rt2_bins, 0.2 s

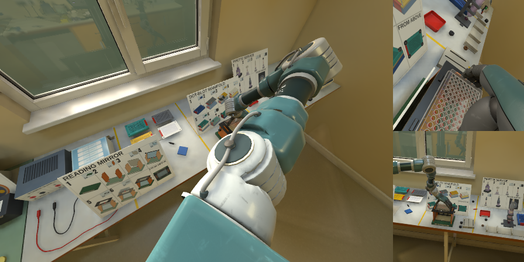R 156 -652 161, 1 -2 -100, -43 -90 2, 96, tips 16 -22 118, 21 113 120, 4 112 122, -13 112 119, -29 106 102. Base. Head -58 55. Camera 89 -69 809, 31 -48 -82, -85 -53 0

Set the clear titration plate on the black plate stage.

0 128 129 125 127 128 128 0 128 128 128 128 128 128 128 128 128 128 128 128 128 128 128 128 128 128 128 128
